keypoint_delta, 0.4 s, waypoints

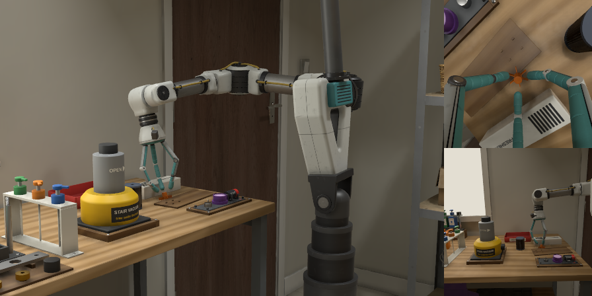R -188 463 2040, 21 97 -11, -94 24 26, 36, tips 0 -24 199, 21 12 199, -22 12 199. Camera 507, 0 16 99, 100 0 0

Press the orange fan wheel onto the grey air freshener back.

R504517498482504505518495495t500510497i487492496m513493496
